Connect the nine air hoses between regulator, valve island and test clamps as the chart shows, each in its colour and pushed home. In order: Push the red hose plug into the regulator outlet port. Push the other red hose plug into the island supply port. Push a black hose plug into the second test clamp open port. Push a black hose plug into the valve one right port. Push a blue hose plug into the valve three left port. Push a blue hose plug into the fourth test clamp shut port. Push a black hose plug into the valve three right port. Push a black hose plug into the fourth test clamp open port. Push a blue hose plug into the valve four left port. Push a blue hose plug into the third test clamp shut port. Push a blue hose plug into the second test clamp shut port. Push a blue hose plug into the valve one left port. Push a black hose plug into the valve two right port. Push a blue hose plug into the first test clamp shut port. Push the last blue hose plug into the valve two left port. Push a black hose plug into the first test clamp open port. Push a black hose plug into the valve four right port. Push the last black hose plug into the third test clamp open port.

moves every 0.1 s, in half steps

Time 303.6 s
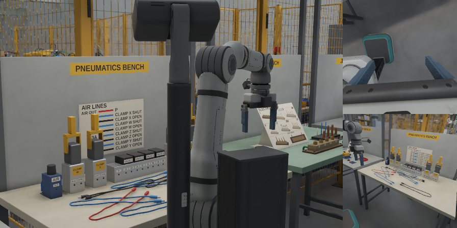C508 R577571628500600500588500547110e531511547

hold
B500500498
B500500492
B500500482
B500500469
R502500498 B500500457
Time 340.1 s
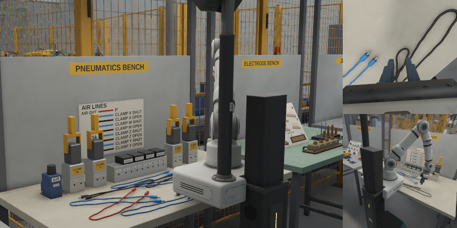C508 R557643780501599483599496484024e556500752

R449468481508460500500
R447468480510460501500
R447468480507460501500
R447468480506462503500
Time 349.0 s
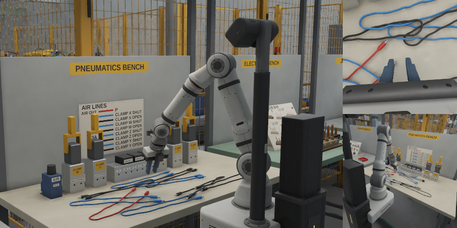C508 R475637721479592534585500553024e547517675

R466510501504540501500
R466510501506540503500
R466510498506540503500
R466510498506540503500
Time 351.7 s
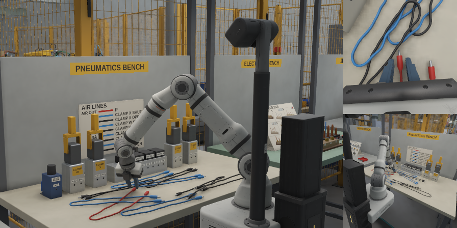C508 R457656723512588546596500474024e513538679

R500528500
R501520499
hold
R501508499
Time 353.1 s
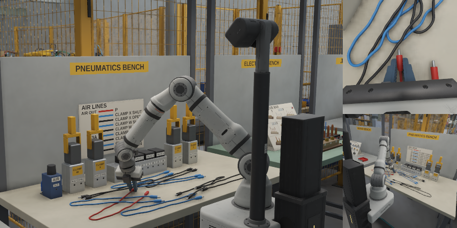C508 R457658723512588546597500475012e511539680

R493446490500492500500
R477418481500484500500
R453422468503476500500
R426448456504468499500
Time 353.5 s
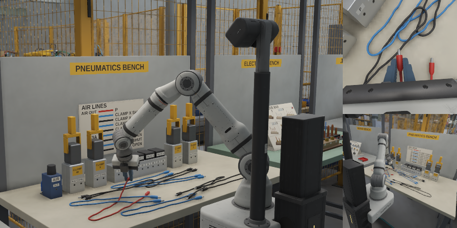C508 R450643718506587548599500488012e517533676

R406478448504462499500
R399494447506460500500
R399498447504460501500
R399498444504460501500
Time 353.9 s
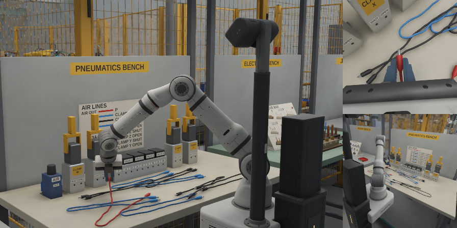C508 R429641707492586551599499516012e511538670

R397500445503460503500
R399500447504460504500
R399500447504460504500
R399500444506460503500
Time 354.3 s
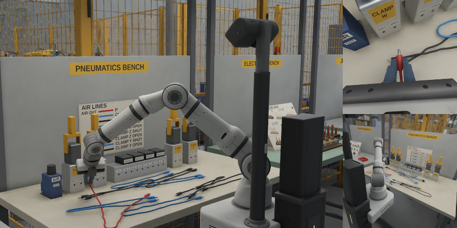C508 R408642695476584549590500543012e503545665

R400502448504460501500
R400506457503460503500
R410520478501468504500
R431540505500476503500
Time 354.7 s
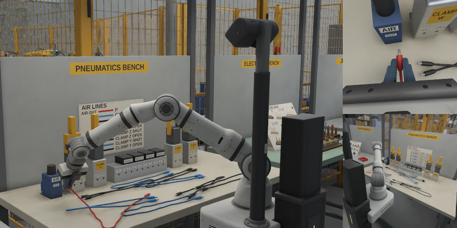C508 R389644688464582544577499564012e496556662

R451544525500486503500
R468532530500492503500
R482516522
R492506511
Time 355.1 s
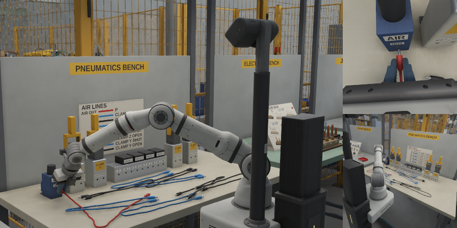C508 R383650693461582542573500568012e491564665

hold
hold
hold
R501496496497500497500
R500494494494500494500
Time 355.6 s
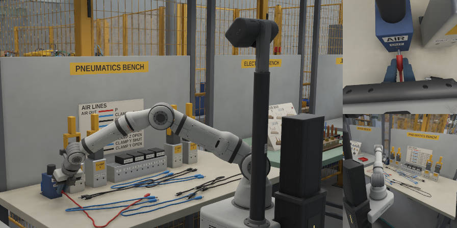C508 R383650693461582541573500568012e490565665

R494496500
R489500512
R486500514
R490500513
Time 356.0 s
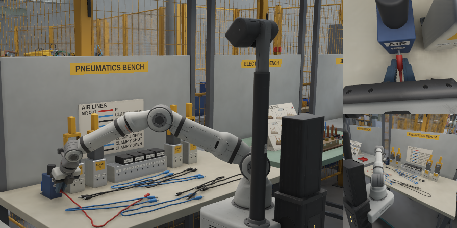C508 R381650694463584540573500568012e489568666

R493498510
hold
hold
hold
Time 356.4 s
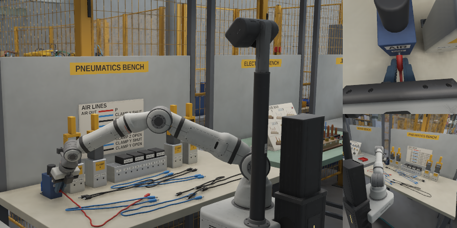C508 R380650695463584539573500569012e489569667

R494498509
R488498516
R483498520
R481498523
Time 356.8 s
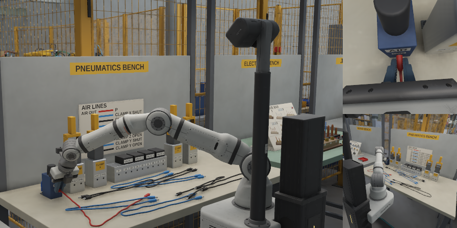C508 R379650696464585539573500568013e488571667

hold
R486498517
hold
hold
R492498511
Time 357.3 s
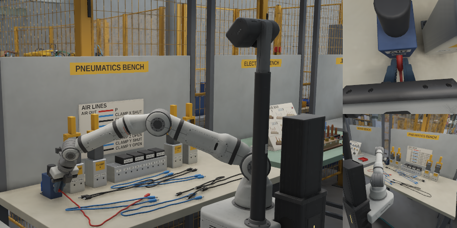C508 R379650696464585539573500568012e488572668

R496498507
R501498501
R504498499
hold
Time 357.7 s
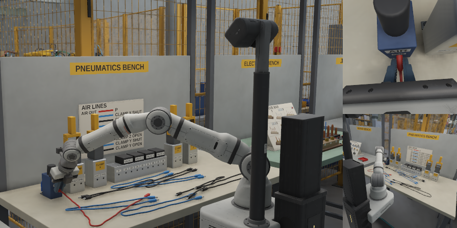C508 R379650696462584539573500569012e488569667

R506498497
hold
hold
R506498497501502499512
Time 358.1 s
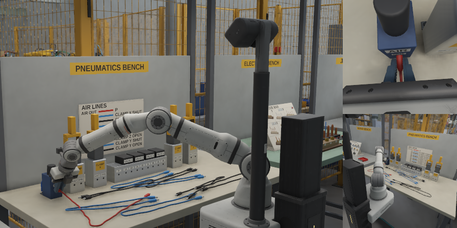C508 R379650696462584540573500569012e488569667

hold
hold
hold
hold
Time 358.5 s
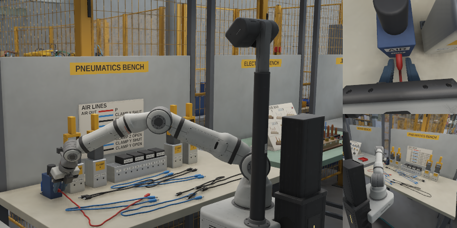C508 R379650696463584540573500568024e489569667

hold
R500496500
R503480494
R508458491
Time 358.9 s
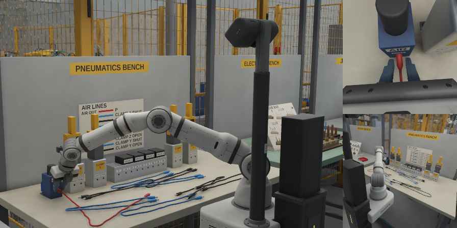C508 R380647695463584540573500568024e489568667

R522434485500502500500
R538422487499508499500
R569440495499518499500
R596468507499528499500
